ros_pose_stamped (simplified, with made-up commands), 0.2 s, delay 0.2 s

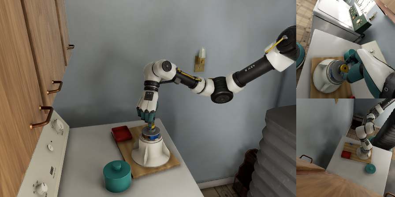R 478 -339 165, -1 -1 -100, 49 87 -1, 13, tips 14 28 124, 15 67 125, 7 45 63, -10 42 56, -22 41 51. Base. Camera 693 427 634, -23 -88 -40, -97 26 0
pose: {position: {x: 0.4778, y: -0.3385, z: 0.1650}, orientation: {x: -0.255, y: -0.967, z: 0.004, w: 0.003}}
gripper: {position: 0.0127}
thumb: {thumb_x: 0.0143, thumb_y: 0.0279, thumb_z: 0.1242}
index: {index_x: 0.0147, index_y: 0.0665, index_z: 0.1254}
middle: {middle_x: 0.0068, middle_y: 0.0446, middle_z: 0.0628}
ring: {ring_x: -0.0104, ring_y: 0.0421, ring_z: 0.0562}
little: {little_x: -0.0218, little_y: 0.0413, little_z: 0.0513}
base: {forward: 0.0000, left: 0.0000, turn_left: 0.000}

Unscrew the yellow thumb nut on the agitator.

pose: {position: {x: 0.4786, y: -0.3386, z: 0.1652}, orientation: {x: -0.060, y: -0.998, z: 0.000, w: 0.003}}
gripper: {position: 0.0000}
thumb: {thumb_x: 0.0159, thumb_y: 0.0411, thumb_z: 0.1210}
index: {index_x: 0.0168, index_y: 0.0528, index_z: 0.1217}
middle: {middle_x: 0.0068, middle_y: 0.0447, middle_z: 0.0628}
ring: {ring_x: -0.0106, ring_y: 0.0424, ring_z: 0.0559}
little: {little_x: -0.0212, little_y: 0.0406, little_z: 0.0513}
base: {forward: 0.0000, left: -0.0001, turn_left: 0.000}
